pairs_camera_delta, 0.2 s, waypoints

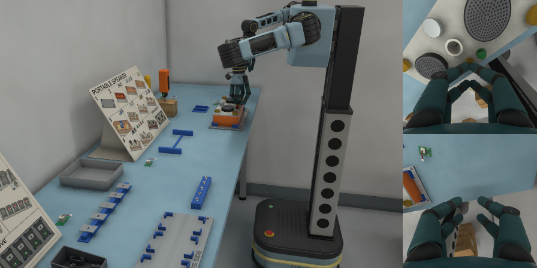R 253 -359 1946, 1 92 39, 41 -36 84, 26, tips 18 -21 131, 19 21 131, -19 21 131, -19 -21 131. L 183 -152 1669, 9 96 28, 80 -23 55, 0, tips 18 6 132, 19 -7 132, -19 -6 130, -19 6 131. Base. Camera 597, -1 -92 -39

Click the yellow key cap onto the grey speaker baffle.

R: position x=+0 y=+0 z=+1 rotation rx=-0.4 ry=+0.7 rz=-0.2 grip=+1 thumb thumb_x=+0 thumb_y=-1 thumb_z=+0 index index_x=+0 index_y=+0 index_z=+0 middle middle_x=+0 middle_y=+1 middle_z=+0 ring ring_x=+0 ring_y=+0 ring_z=+0 | L: position x=+0 y=+8 z=+3 rotation rx=-0.2 ry=-0.7 rz=-0.4 grip=+1 thumb thumb_x=+0 thumb_y=-8 thumb_z=-4 index index_x=+0 index_y=+11 index_z=-5 middle middle_x=+0 middle_y=+6 middle_z=-3 ring ring_x=+0 ring_y=-6 ring_z=-4 | base forward=+0 left=+0 turn_left=+0.0
